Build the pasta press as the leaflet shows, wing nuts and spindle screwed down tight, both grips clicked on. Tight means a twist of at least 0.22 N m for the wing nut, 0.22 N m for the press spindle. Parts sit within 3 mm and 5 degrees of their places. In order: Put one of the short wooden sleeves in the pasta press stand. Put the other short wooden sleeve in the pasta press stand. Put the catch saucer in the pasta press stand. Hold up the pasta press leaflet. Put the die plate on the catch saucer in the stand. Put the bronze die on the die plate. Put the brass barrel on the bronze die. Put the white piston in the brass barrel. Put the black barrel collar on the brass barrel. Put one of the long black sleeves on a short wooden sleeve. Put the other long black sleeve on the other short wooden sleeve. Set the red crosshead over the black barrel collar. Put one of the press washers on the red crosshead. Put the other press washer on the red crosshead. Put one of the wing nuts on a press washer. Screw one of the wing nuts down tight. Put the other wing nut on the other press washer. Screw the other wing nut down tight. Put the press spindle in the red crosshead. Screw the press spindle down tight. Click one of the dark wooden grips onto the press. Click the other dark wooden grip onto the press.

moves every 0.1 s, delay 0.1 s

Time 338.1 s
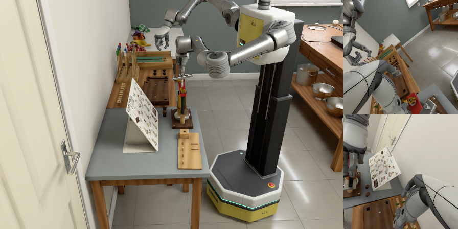C530 R490657731500600500431500428020t516526622i517576623m507547580r489543571e565580811 L524674678498600499507499400104t509512632i525392636m507387635r489457571e562623574

L507500473t500498501
L496501477t499505500
L493501485t499509498
Lt499509497
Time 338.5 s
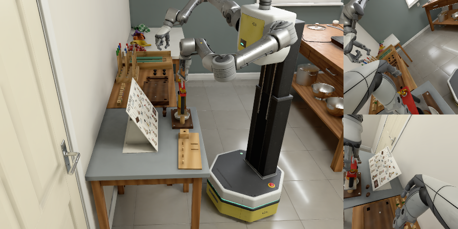C530 R491656730500600500431500428020t516526622i517576623m507547580r489543571e566580811 L527674669497600500508500400101t509506634i525392636m507387635r489457571e567624566

L500499498
hold
hold
L495499496t500501500
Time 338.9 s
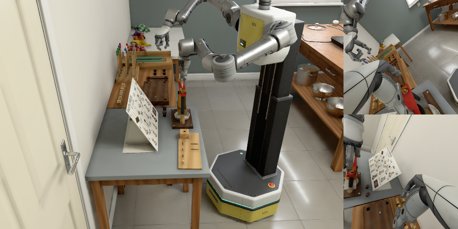C530 R491657730500600500431500428020t516526622i517576623m507547580r489543571e565580811 L526674668498600499508500400104t509512632i525392636m507387635r489457571e567624565

L488499494
L482500495t500500501
L479500501
L479500513e486495522
